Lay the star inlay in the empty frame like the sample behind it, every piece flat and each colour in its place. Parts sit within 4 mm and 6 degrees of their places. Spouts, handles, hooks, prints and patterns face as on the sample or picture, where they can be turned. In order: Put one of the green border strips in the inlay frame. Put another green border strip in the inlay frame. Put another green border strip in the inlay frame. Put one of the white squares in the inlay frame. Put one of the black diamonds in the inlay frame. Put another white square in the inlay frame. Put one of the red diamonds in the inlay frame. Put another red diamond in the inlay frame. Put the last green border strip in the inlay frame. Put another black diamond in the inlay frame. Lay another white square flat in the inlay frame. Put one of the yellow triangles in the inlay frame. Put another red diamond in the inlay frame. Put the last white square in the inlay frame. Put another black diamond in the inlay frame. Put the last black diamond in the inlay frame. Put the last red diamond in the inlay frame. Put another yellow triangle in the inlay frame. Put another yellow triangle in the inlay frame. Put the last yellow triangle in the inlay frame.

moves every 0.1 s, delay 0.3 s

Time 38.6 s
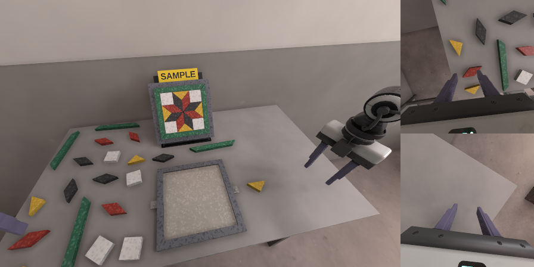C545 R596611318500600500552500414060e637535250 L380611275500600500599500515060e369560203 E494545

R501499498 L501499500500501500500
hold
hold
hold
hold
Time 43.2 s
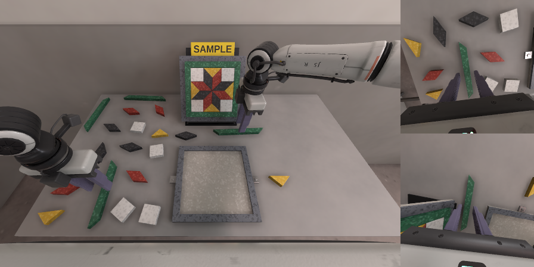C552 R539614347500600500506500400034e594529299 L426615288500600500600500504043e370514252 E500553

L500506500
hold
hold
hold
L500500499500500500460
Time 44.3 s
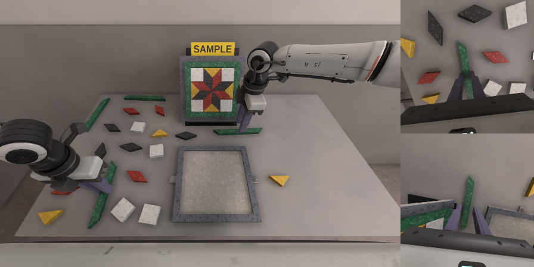C552 R539614347500600500506500400034e594529299 L426621288500600500600500504021e371515255 E500553

L500490500
L500481500
L500473500
L500468500
L500466500
L500469500
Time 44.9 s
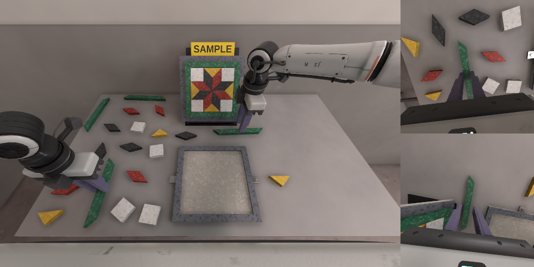C552 R539614347500600500506500400034e594529299 L426615288500600500600500504021e370514253 E500553

L500476500
L500485500
L500493500
hold
hold
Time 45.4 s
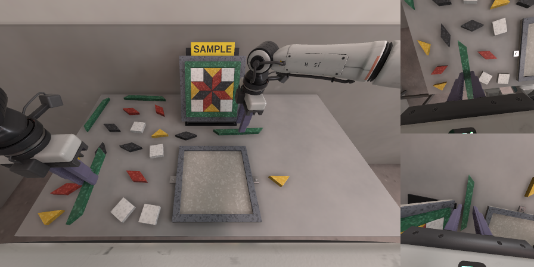C552 R539614347500600500506500400034e594529299 L426600288500600500600500504021e368512245 E500553

L490501496
L480502492
L477502490
L478502490
L480502490500501501500e502584477
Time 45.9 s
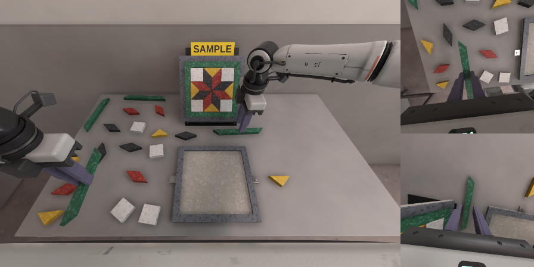C552 R539615347500600500506500400034e594529299 L423599287500600500600500504021e367514242 E500553

L479503490e510573480
L475507492
L473513494
L487512500
L506507507
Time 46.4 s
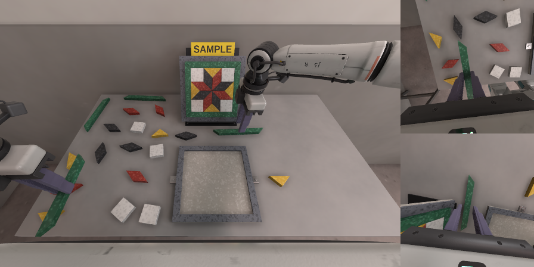C552 R539614347500600500506500400034e594529299 L412601282501600501600499503021e365554227 E500553

L518503511500501501500
L521503511e491470523
L520503510e495479522
L520503509e501499522
L520502509e508523523
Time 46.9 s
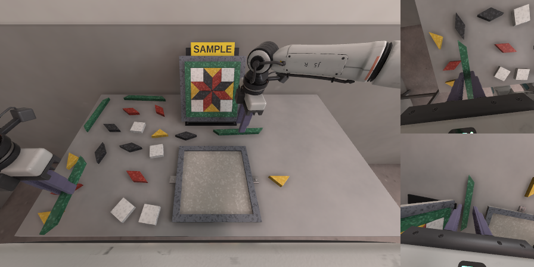C552 R539615347500600500506500400034e594529299 L411606284499600500600501502021e366556226 E500553

L520502509e512532524
L520502508
L521502508
L532503512e523528536
L545504515e531525548
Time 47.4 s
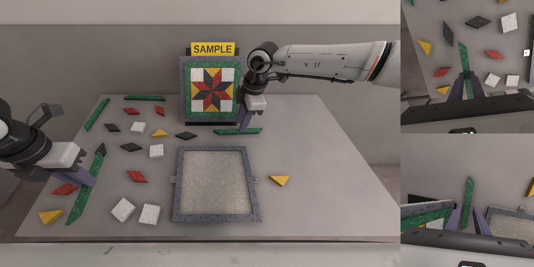C552 R539615347500600500506500400034e594529299 L422607289500600500600500502021e368559239 E500553

L552504516e533515552
L553504514500501499500e533506549
L554503512e535503544
L554503510e539503540
L554504508501501499500e541502536
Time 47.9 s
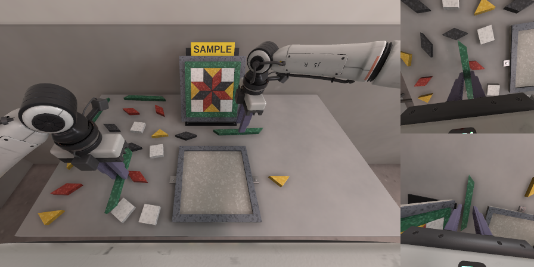C552 R539615347500600500506500400034e594529299 L444610296499600500600501502021e382572261 E500553

L554504506e539494534
L552503503e535484532
L547503501e531478529
L536502500e524480522
L525501499e517485514
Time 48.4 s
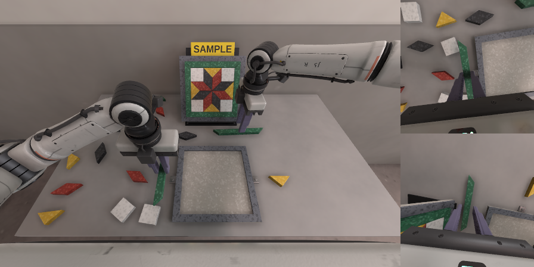C552 R539615347500600500506500400034e594529299 L474612301499600500600501501021e404573284 E500553

L514500499e508491507
hold
hold
hold
hold
